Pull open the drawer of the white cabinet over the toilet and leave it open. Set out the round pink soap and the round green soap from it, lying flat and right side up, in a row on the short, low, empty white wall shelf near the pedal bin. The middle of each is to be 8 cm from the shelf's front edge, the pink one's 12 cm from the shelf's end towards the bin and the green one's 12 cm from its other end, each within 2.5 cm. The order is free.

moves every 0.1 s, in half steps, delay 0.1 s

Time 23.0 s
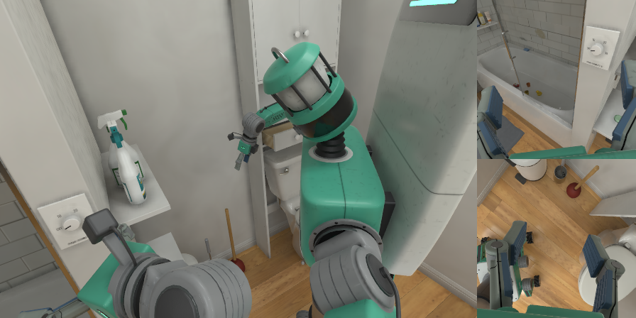C527 R490641513469593517554502584065e574589551 L438565310410516541539482590116e522607231

R556464597502526495500
R558466596500524496500
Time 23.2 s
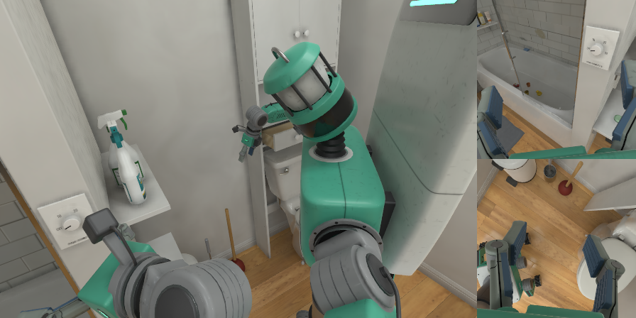C527 R496637523471594521562502578065e584597551 L438565310410516541539482590116e522607231

R558468596500522496500
R561470594500520496500
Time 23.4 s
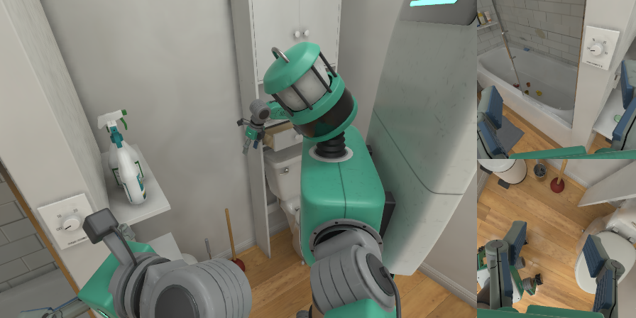C527 R502634533474594522568502573065e590605550 L438565310410516541539482591116e522607231

R563472592500518496500
R566474590499516498500
